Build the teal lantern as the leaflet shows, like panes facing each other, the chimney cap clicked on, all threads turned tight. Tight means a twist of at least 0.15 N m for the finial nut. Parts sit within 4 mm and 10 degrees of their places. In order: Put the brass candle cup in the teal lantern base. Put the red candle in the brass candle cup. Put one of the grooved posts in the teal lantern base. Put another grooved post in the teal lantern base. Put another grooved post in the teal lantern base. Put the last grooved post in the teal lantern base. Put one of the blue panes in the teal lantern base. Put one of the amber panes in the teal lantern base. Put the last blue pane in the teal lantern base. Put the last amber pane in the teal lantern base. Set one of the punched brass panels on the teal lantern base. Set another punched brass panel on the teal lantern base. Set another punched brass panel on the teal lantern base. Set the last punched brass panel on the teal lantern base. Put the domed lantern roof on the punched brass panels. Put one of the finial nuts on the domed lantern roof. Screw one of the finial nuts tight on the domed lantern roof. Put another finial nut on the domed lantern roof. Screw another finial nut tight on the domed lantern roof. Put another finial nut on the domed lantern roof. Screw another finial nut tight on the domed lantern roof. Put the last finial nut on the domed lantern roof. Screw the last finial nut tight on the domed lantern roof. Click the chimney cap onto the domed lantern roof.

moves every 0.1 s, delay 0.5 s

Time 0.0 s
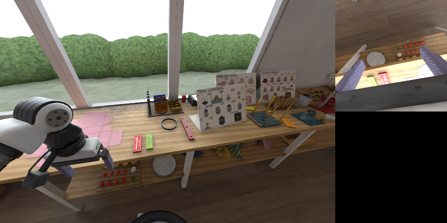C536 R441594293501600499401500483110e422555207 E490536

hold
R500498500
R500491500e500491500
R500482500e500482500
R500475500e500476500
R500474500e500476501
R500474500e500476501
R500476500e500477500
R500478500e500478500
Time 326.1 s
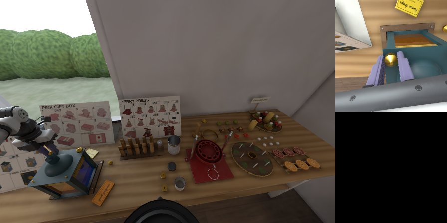C539 R366624320501600498600499510024e411570243 E493539

R500502501500558499500
R500502500500558499500
R500502500500558499500
R500502500500558500500
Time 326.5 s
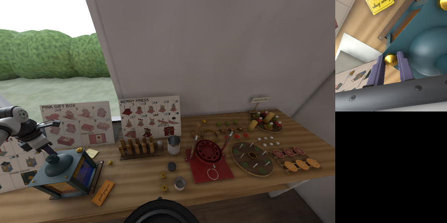C539 R366624320501600499575499434024e410571243 E493539

R500502500500558500500
R500502500500558499500
R500502500500554499510
R500502500500535500500
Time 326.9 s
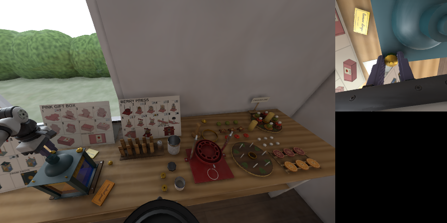C539 R366624320501600499512499401024e410571242 E493539

R500502500500514500500
hold
hold
hold
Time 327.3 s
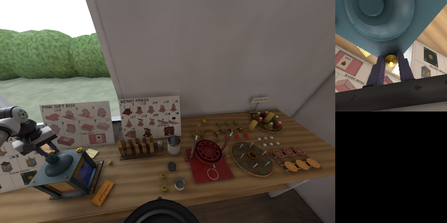C539 R366624319501600499429500429024e410572242 E493539

R500500500500496500500
R500500500500477500500
R500499501500457500500
R499499501500446500500
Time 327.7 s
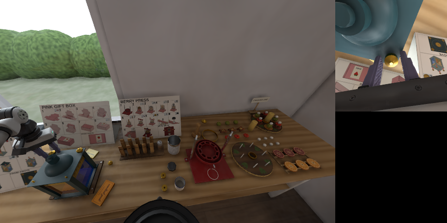C539 R366625319501600499421500438034e410572242 E493539

R500499500500443500500
R500499500500443500500e500500500
R500499500500443501500
R500499501500443501500
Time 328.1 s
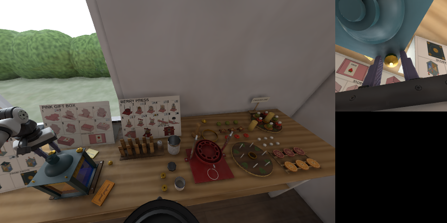C539 R366625320501600499444500417034e410572242 E493539

R500500500500443500500
R500500500500443500500
R499500500500443500500
R500500500500443500500
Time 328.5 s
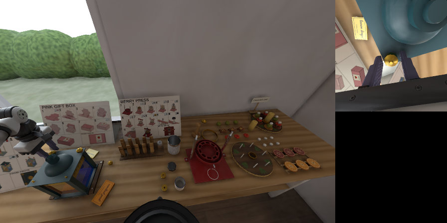C539 R366624320501600499522499403034e410571243 E493539

R500500500500443500500
R500500500500443501500
R500500500500443501500e499500501
R500500500500443500500
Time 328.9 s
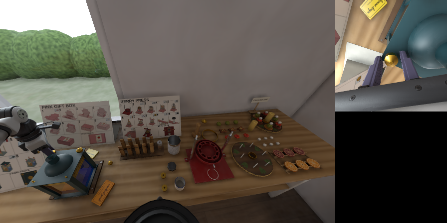C539 R366624320501600499587498450034e411570243 E493539

R500500500500443500500
R500500500500443500500
R500500500500443501500
R500500500500443501500
